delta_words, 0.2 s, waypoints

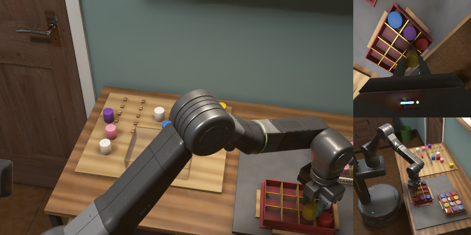R 374 963 684, 0 100 0, 57 0 -82, 35. Base. Camera 1066, 0 68 73, 100 -1 0

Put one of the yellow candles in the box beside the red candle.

R down 1 away 1 tipaway 0 close 9 B500500500
